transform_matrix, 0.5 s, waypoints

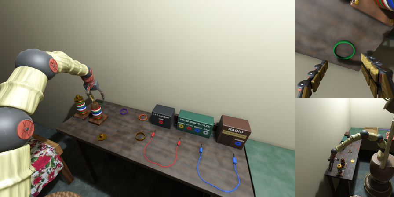R 563 622 67, 24 25 -94, -74 68 0, 76. Camera 197 -313 630, 60 60 -53, 70 -71 -1
matrix: -0.633 -0.736 0.238 0.563 -0.691 0.677 0.253 0.622 -0.348 -0.004 -0.938 0.067; gripper: 0.076

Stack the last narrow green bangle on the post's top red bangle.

matrix: -0.631 -0.737 0.244 0.565 -0.689 0.676 0.261 0.623 -0.358 -0.003 -0.934 0.035
